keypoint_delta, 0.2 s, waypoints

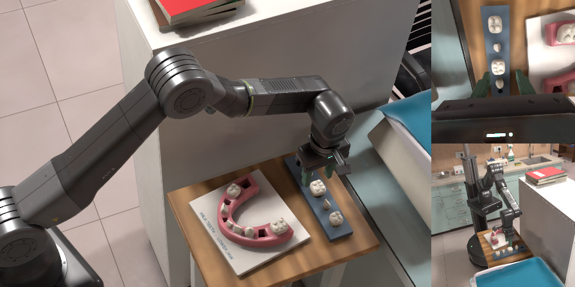R 257 1368 954, -1 100 0, -90 -1 -43, 49. Base. Camera 1462, 1 79 61, 100 -2 0

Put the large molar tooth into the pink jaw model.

R509507507502500497500501502 B500500500
